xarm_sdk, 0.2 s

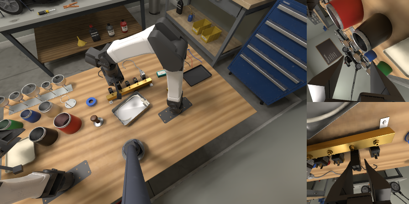R 356 -103 877, 44 -5 -90, 12 99 0, 36. L 302 356 931, 72 -53 -45, 13 74 -66, 75. Camera -107 -36 1446, 39 -26 -88, -56 -83 0
right.set_servo_cartesian([355.6, -103.0, 876.8, -180.0, 26.0, 173.1])
right.set_gripper_position(404)
left.set_servo_cartesian([302.2, 355.7, 931.3, -124.2, 36.6, -148.4])
left.set_gripper_position(850)

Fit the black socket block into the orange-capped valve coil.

right.set_servo_cartesian([355.2, -106.1, 876.2, -179.3, 25.9, 173.5])
right.set_gripper_position(121)
left.set_servo_cartesian([302.3, 355.6, 931.3, -124.2, 36.6, -148.4])
